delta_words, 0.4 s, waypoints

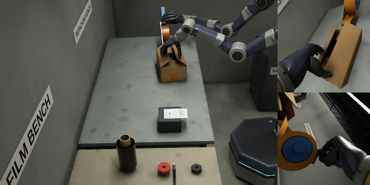R 105 901 2192, -99 9 -5, -3 -72 -69, 16, tips 14 27 124, 19 58 125, 5 58 125, -13 59 120, -27 56 109. L 127 958 1802, 0 100 -1, 82 0 -57, 86, tips 15 4 124, 21 -96 125, 4 -97 125, -13 -98 121, -27 -96 106. Base. Camera 1113, -4 56 83, 100 8 0

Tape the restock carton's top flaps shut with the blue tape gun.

R right 1 down 47 near 18 tipnear 7 tipright 1 close 15t502537485i500486495m500490496r500499500l502497499 L right 1 down 37 tipaway 0 close 22t500488501i500505500m500504500r500503500l500501500 B500500500
